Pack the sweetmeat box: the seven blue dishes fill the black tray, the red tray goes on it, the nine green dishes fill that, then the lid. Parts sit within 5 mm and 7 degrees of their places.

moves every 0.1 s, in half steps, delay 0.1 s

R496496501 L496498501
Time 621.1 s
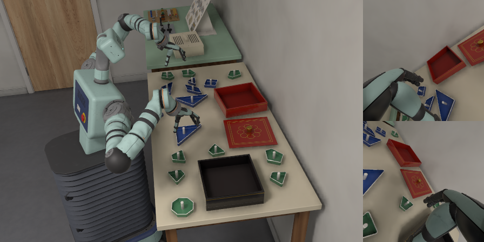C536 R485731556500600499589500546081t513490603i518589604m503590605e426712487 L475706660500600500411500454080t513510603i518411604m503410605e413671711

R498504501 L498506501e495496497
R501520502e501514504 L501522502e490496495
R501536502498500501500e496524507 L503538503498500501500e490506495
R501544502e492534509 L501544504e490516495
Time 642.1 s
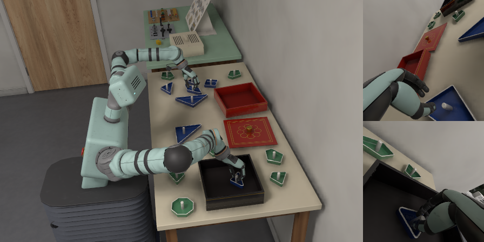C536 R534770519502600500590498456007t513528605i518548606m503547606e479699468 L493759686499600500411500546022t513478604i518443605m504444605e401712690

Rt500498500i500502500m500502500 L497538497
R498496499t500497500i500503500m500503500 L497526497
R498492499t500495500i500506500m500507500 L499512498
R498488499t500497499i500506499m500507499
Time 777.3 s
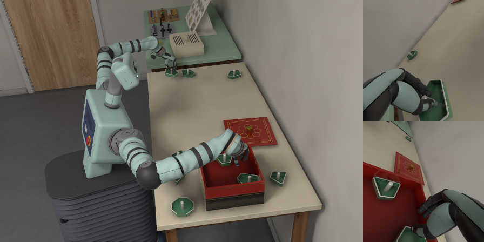C536 R534745515502600503559496580022t513522604i518556605m503557605e455711464 L465762747500600501400500496004t513471604i518456605m503453606e377715714

R430488583501464502500 L547470405499514498500
R432490582501464502500 L545470406500514500500
R430490583501462502500 L547470405498514501500
R433492584501462502500 L547472405498514499500e547512505
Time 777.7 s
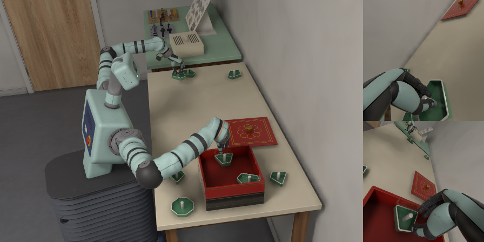C536 R519743533501600503536497593022t513522604i518556605m503557605e456710465 L476756726500600501400500507004t513471604i517456605m503453606e381716715

R439492584500462500500 L545474406499516498500e555508503
R445492585500462500500 L545472406500516500500e560506499
R450492587501464502500 L547474405500514500500e568508497
R453494591501464502500 L547476405499514498500
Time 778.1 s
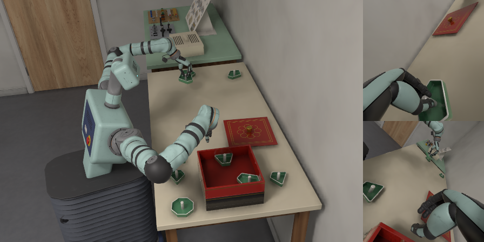C536 R506741551501600502508498600022t513522604i518556605m503557605e464708469 L487750705499600501402499518004t513471604i517456605m503453606e392717716

R454494593500462500500e569478557 L547474405498514499500
R448496592502464499500e564476563 L545474406498514501500
R443496591502466499500e562478569 L545476404499514498500
R438496587500466500500e559480574 L545476404499514498500
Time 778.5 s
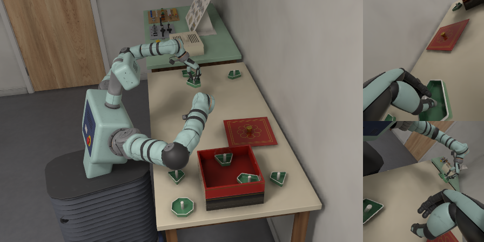C536 R496741572500600501481499598022t513522604i518556605m503557605e478704481 L498746684499600500404499529004t513471604i517456605m503453606e408718713

R433496584500466500500e554480580 L545478406499516498500
R425496580502468499500 L545478406499516498500
R419498573502468499500 L545478404499514498500
R416500568502468501500 L545480404500514500500t498493498m500506497
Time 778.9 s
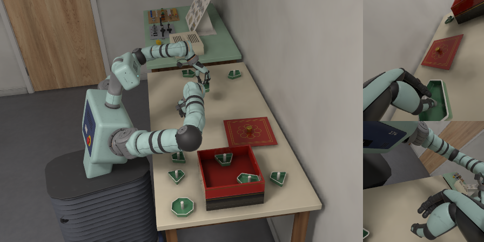C536 R481740590501600500456500590022t513522604i518556605m503557605e489699498 L509741663500600500408500540004t513471604i517456605m503453606e426717706

R415500564501468502500 L545482406500514500500
R419500557500470500500e522488591 L543484411499512498500
R425502551502472499500e516492583 L539484420499512496500
R441504542502478499500e511498568 L530488437499510498500
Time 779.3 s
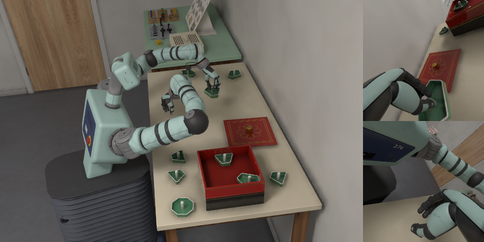C536 R464741604501600499436501577022t513522604i518556605m503557605e495696517 L520738643499600501413499549004t512471604i517456605m503453605e442716693

R461504530502484501500e508504550 L519494457499506498500
R480502516502492501500 L508496479
hold
R496498499 L498498499
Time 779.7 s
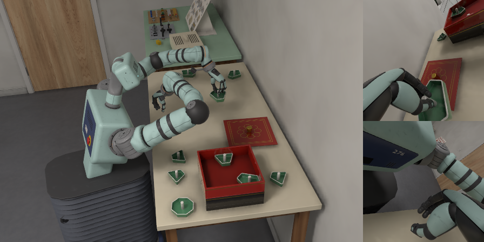C536 R455742611501600500427500568022t513522604i518556605m503557605e496695528 L525737633500600500416499553004t512471604i517456605m503453605e448715685

hold
hold
hold
L497496503
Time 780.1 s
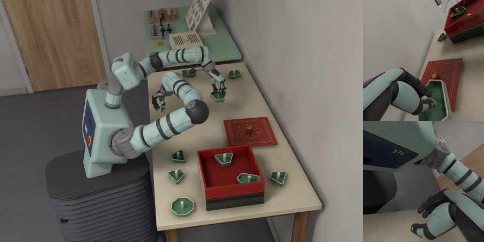C536 R455742611501600501427500569022t513522604i518556605m503557605e496695528 L525737633500600500415500553004t512471604i517456605m503453605e448715685

L497496503
hold
hold
B500501498
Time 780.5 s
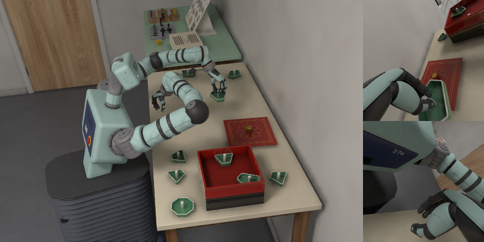C536 R455742611501600501427500569022t513522604i518556605m503557605e496695528 L525737633500600500415500553004t512471604i517456605m503453605e448715686

B502502490
B504504478
B505506467
B506508457
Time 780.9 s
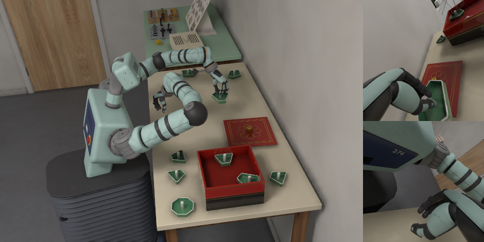C536 R457742609501600501430500572022t513522604i518556605m503557605e495695526 L528737628500600500418500557004t512471604i517456605m503453605e452715684

B508510447
B510512439
B511513433
B512514428
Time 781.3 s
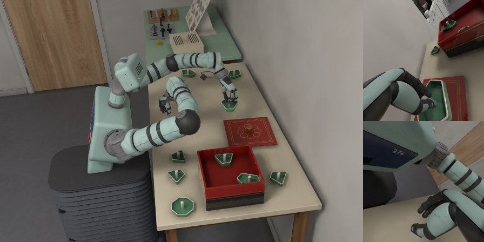C536 R462742602501600500442500581022t513522604i518556605m503557605e488695513 L536737610500600500427500568004t512471604i517456605m503453605e470715676

B512514424
B512514423
B512514424
B512514426
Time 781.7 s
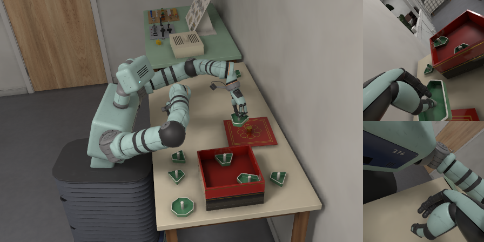C536 R470742588501600500464500593022t513522604i518556605m503557605e474695497 L544737577500600500447500585004t512471604i517456605m503453605e494715660

B511513430
B510512436
B509510443
B508509452
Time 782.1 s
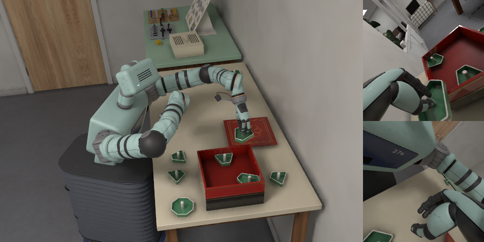C536 R474742575501600500485500599022t513522604i518556605m503557605e458695486 L543737550500600500466500594004t512471604i517456605m503453605e513715640

B506508462
B504505472
B503503484
hold
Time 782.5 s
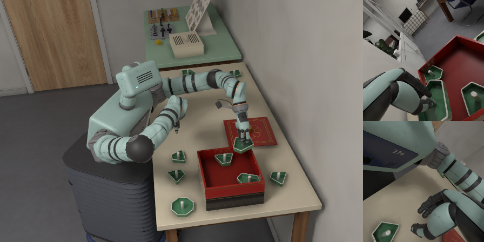C536 R474742569501600500495500600022t513522604i518556605m503557605e447695480 L541737536500600500476500597004t512471604i517456605m503453605e521715627

hold
hold
hold
hold
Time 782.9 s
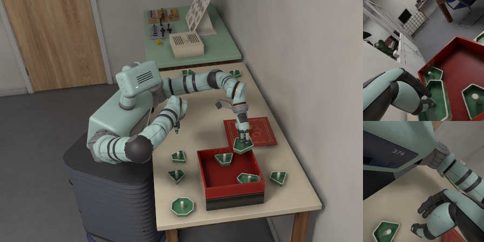C536 R475742568501600500496500600022t513522604i518556605m503557605e447695480 L541737535500600500477500597004t512471604i517456605m503453605e522715626

L498504499498502501500
L495510497
L492518494496504499500
L491524492494504500500
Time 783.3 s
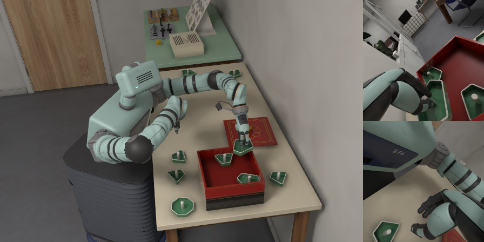C536 R475742568501600500496500600022t513522604i518556605m503557605e447695480 L540739534500600499478501597004t512471604i517456605m503453605e522716626

L494528493494504500500
L494530495
L496534499
L497536503
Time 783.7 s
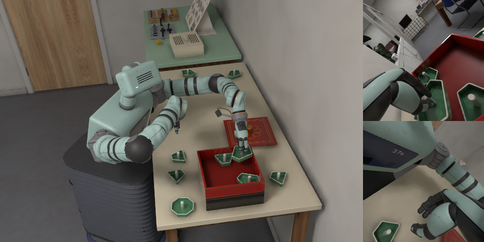C536 R475742568501600500496500600022t513522604i518556605m503557605e447695480 L539746533500600495480504598004t512471604i517456605m503453605e523722627

L497530505
L500526508
L501522512
L501518516
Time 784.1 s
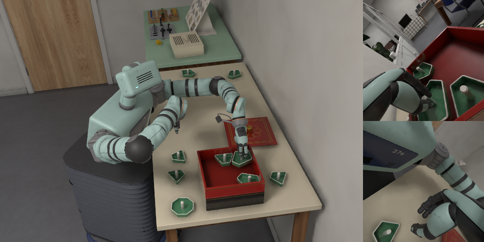C536 R475742568501600500496500600022t513522604i518556605m503557605e447695480 L540754534500600495480505598004t512471604i517456605m503453605e524726629

L500514513
L498510509
hold
hold
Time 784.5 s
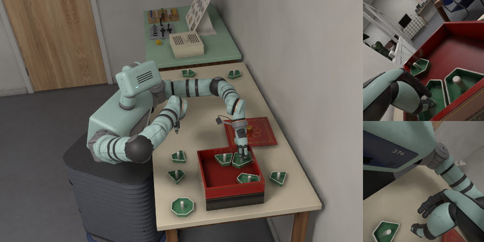C536 R475742568501600500496500600022t513522604i518556605m503557605e447695480 L540757536500600495480505598004t512471604i517456605m503453605e524729632

L498500501
hold
R498500501 Lt499495498m501504498
R498512501 Lt500498500i500501500m500501500
R498528501 L498498501t500501500i500499500m500499500
R498550499 Lt500501500i500498500m500499500
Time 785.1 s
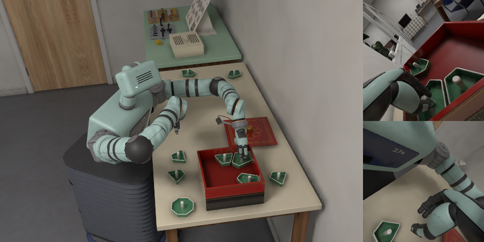C536 R474744568501600500496500600022t513522604i518556605m503557605e447696480 L540757536500600495480505598004t512471604i517456605m503452606e524729632

R497568497 Lt500502500i500497500m500498500
R495580497e519540494 Lt500503500i500497500m500498500
R495584497500500500500e517540495 Lt500506500i500492500m500493500
R495576497e517542495 Li500492500
